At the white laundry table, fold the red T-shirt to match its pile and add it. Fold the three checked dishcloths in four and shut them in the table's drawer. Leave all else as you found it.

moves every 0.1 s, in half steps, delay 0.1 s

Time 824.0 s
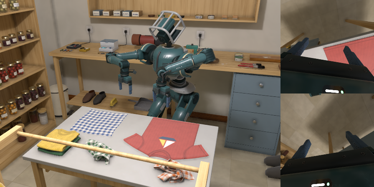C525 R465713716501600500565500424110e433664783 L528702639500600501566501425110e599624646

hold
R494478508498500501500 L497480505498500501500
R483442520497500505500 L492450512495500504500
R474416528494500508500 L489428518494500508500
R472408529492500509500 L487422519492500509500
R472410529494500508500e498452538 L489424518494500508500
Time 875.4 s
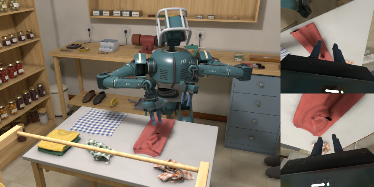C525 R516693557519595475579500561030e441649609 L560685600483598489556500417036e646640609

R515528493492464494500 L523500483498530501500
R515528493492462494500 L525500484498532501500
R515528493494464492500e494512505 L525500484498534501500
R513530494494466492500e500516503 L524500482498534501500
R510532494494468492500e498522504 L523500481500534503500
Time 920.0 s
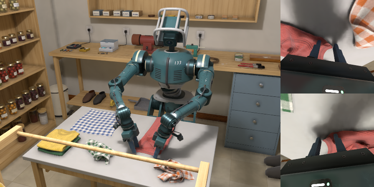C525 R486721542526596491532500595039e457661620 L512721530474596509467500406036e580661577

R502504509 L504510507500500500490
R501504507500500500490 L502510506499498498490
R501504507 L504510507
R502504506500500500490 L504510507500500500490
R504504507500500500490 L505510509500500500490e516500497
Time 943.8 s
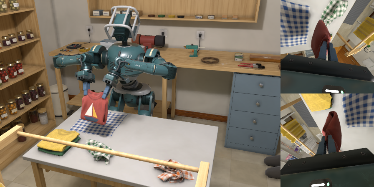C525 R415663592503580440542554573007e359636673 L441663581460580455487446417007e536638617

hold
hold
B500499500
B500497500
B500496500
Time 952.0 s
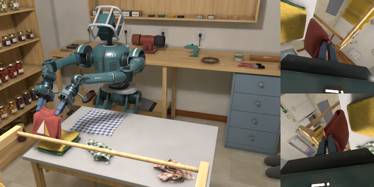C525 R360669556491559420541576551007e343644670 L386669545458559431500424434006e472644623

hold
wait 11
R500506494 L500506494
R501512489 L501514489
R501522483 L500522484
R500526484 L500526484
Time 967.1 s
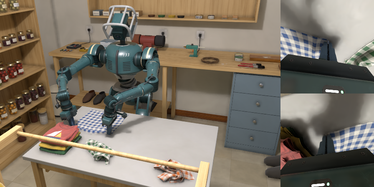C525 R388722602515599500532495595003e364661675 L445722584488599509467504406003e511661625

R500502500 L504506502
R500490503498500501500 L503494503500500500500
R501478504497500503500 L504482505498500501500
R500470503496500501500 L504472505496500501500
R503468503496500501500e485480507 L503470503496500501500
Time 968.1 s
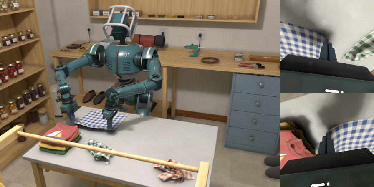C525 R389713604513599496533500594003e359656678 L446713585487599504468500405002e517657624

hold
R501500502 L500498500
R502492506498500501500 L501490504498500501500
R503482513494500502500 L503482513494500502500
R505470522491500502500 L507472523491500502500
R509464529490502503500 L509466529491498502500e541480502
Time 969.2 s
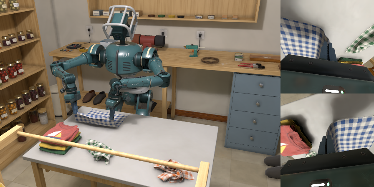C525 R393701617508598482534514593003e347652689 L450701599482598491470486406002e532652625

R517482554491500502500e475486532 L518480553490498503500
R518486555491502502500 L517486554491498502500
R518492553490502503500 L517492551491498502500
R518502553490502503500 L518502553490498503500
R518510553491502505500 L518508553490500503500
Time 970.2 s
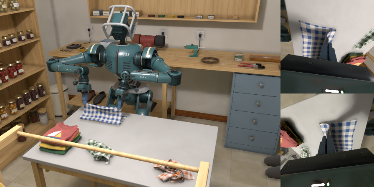C525 R403703645501593463535534587003e338653704 L460704626477593471474466410002e547654630

R512536539490502503500 L512534539490498503500
R512538532493502504500 L511538535491500502500
R509538526493502504500 L511538528491500502500
R507534520493500504500 L507534520494500502500
R506528516494500502500 L504526515496498501500
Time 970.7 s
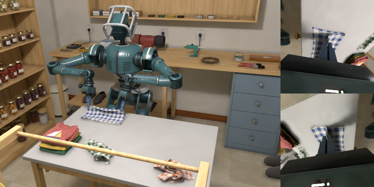C525 R406713653498590456535542584003e338660706 L463713635474590464476458412002e549661632

R502514509 L504514507
L501504504498500501500
R500500500 L500500500
hold
hold
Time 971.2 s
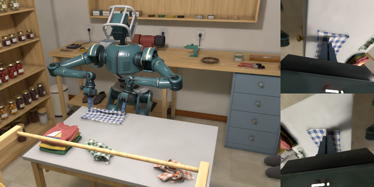C525 R406715654497589455535543583003e338661706 L463715636474589463477457413002e549662633

hold
hold
R510512502497500500500 L508512501497500500500
R518522506 L515522503496500501500
R514524507498500501500 L512526505
R505520506498500501511 L505520506500500500511
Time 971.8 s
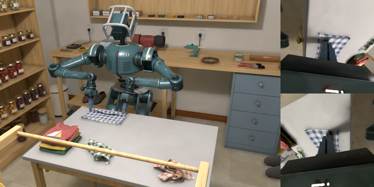C525 R408718655497588454535544583003e339664705 L465718636473588461477455414002e551664634

hold
R501502502500500500515 L500502503500500500516
R503496503 L501498504
R504496507 L504500507
R502496512506500498500 L506498513506500498500
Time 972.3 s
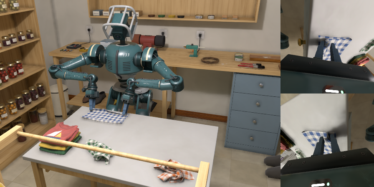C525 R409719656497588453535545582020e339665705 L465719637473588461477455414020e551665634

R504494515512498495500 L507496518512502495500
R506490516516498494500 L504490517516502494500
R504482515520496493506e495472497 L503482513520502493506
R501464507525496492500 L501464504526504491500
R500448500526496491500 L500450500528504492500
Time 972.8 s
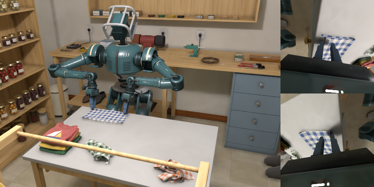C525 R410716660502594466535531588026e338659704 L467716641478594474474469409026e551660633

R502462499519498494500 L499462498519502494500
L500484500
R500500500502500499500
hold
hold
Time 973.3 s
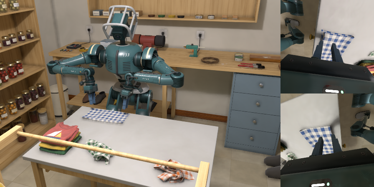C525 R410710660506597476535520592026e338656704 L467710640481597485471480406026e551657633

hold
hold
R505494496503506500500 L508492491501496502500
R511486488504512499500 L520480480503490500500e525482511
R517478480506518500500 L529470470504484502500e533476517
R520472478507524499503 L536464462507478502500e539476522
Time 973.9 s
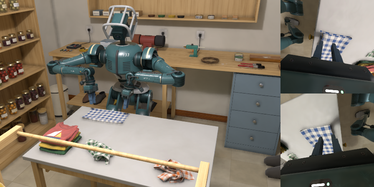C525 R411708658505597478540518590026e341655699 L469707638481597485476481405026e555654635

R525470474509528498500 L541458455508474504500e543476526
R528470471509532495500 L542454451508474504503
R528472471507534496500 L541454449505474503500
R531476471507532496500 L538456449505474503500
R535484473506532498500 L535460449507474505500
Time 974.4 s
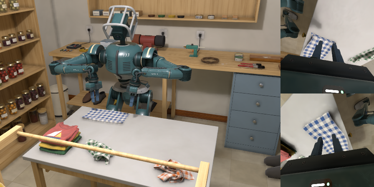C525 R418700651502599484564511576029e349652687 L480696625481597487499487401029e565649641

R536492475506534498503 L531462450505474506500
R536496475504534499500 L525462450504474505500
R536498475503534500500 L523464449504476505503
R540502473502534499500 L520468449505476506500
R543502474503534497500 L518468450504478507504
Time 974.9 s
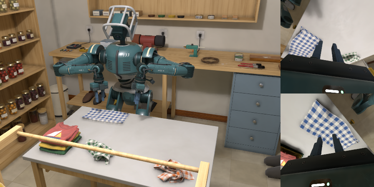C525 R429698643498599488586508550032e361652676 L488685610479597487525493403032e568646644

R543502474503532497500 L515470450502478506500
R545502475502532499500 L514470449502478506500
R546504474502534499503e549494471 L512470446502478506500
R547504475502534499500 L512472446501478507500
R547504475502534499500 L512472446501478507503e492488494
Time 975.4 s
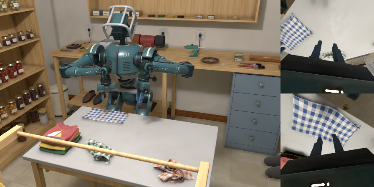C525 R439699636496599491597506524035e374652668 L491677597476596486543497410033e566645642

R549504477502534499500 L512472446501478507500
R549504477502534499500 L510472444500478506500
R547506478502532499500 L509472443497478505500
R548506480503532497500 L509470440497476505500
R548510483504532499500 L511470438497476505500
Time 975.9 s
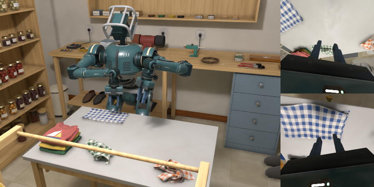C525 R454701630494600495599505490035e389653663 L494669581474594480562500422036e562642639

R545522485504530499500 L509470440495478504500
R541534486506526498500 L509474443495478504500
R532534488506522498500 L507478452495482504500
R523528491506516498500 L504484465497488503500
R512516495 L503490482497494500500
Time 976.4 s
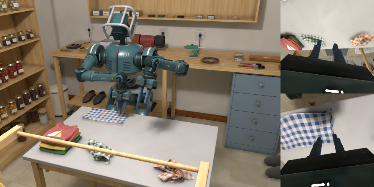C525 R463707626494600501595506470035e401657661 L496663568475593473574501433036e556640635

R504506499500502500500 L500498494
L502500499
hold
R500502500
R498514501
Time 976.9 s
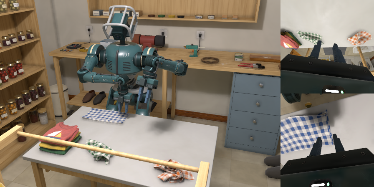C525 R464709626495600502594506468035e402657661 L496662566476593472575500434036e555639634

R498528501
R500534503
R500534503
R498534504
R498532504
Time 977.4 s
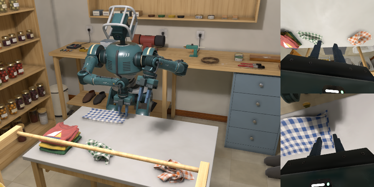C525 R464716627495600502594506468035e401662662 L496662566476593472575500434036e556639634

R500526503
R500518500
R499514498
R500512500
R500508500
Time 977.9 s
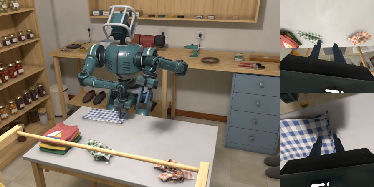C525 R464722627495600502595506468035e401664663 L496662566476593472575500434036e556639634

R500504500500500500494
R497502500
R494502502500500500490e492494499
R494502502
R494502502500500500492
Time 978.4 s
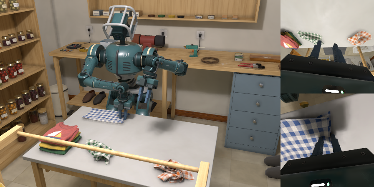C525 R463722627495600502595505468023e400664662 L496662566476593472575500434036e556639634

R491502502
R491502502500500500494
R491502502
R491504502500500500495
R491504502
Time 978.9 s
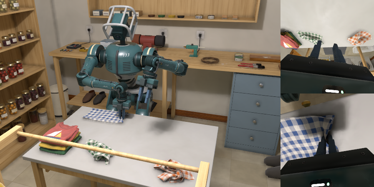C525 R461722628495600502595505468003e398664663 L496662566476593472575500434036e556639634

R491504502
hold
hold
R498504501500500500490
R497502500
R496490501500502497500
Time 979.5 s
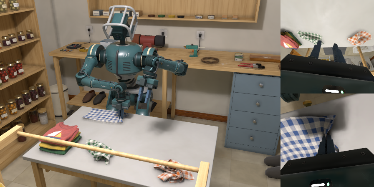C525 R460722628495600501595505468003e397664663 L496662566476593472575500434036e555639634

R494478502
R494470502499500496500
R494468502499500496500
R494468502499500496500
R496470501499500496500
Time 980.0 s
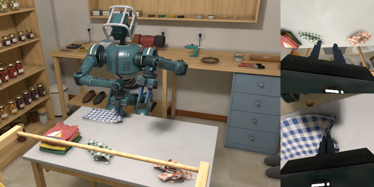C525 R459715629499600501594501467003e393661663 L496662566476593472575500434036e555639634

R497482500
hold
R500500500
hold
R498498501499500498500
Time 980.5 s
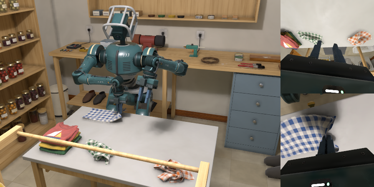C525 R458713629500600500595500467003e392661663 L496662566476593472575500434036e555639634

R494490502497500497500
R490480503496500493500
R483472504497500490500
R477466507496500485500
R471462509496500483500
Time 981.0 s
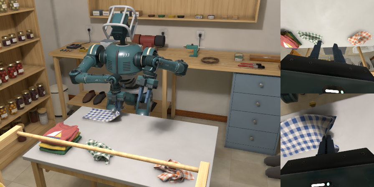C525 R454706630509600496594490468003e384660665 L496662566476593472575500434036e555639634

R467462510494500481500e436494523
R462468511494500481500
R458470512494500481500
R455476515494500481500
R452478515494500481500
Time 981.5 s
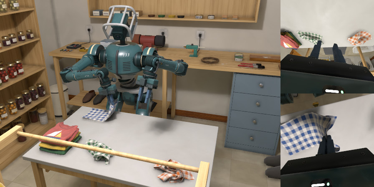C525 R444698633524597491591474468003e367661673 L496662566476593472575500434036e556639635

R449482514494500481500
R449484514493498480500
R449492514492500481500
R449500514493500482500
R451508513494500481500
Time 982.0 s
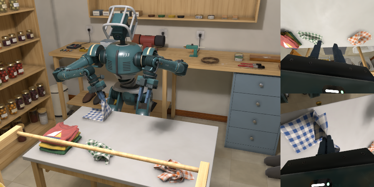C525 R431695638541590485585457471003e351665688 L496662566476593472575500434036e556639635

R451514513494500481500
R450518516494500481500
R452522515493500482500
R455526512494500484500
R457528511496500485500e475510563
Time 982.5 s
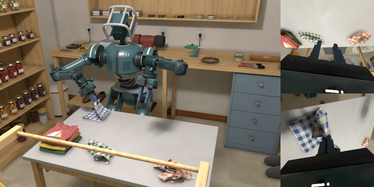C525 R419700641555581481577441474003e340671707 L496662566476593472575500434036e556639635

R459532511496500485500e478506561
R464536510494500487500
R470538507497500490500
R474538506498500491500
R478532505498500494500
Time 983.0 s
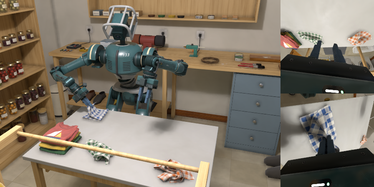C525 R410710644564574478570432476003e337673720 L496662566476593472575500434036e556639635

R484526503499500496500
R493514501
hold
hold
hold
R496512501499500496500
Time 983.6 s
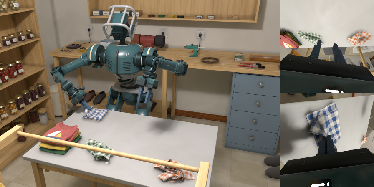C525 R407713644565572478568431476003e336674723 L496662566476593472575500434036e556639635

R491522502496500493500
R490526503495500491500
R493522504496502493511
R496512501498502494500
R498502501500500497512
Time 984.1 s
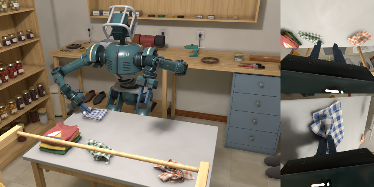C525 R406718645570567475563426478014e337676727 L496662566476593472575500434036e556639634

R497496503
R494496502
R485498504
R477500507
R469498510500500503500
